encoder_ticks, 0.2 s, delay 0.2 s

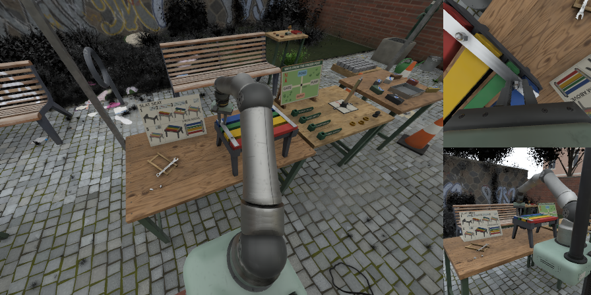R joints 23 51 18 66 -16 66 -146, 676 -154 270, -1 0 -100, 63 78 -1, 21. Torso joints 573. Camera 5 121 862, 62 -25 -75, -37 -93 0
2311,2633,2255,2796,1868,2794,391,21,573

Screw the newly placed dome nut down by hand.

2340,2638,2305,2800,1828,2795,184,21,573
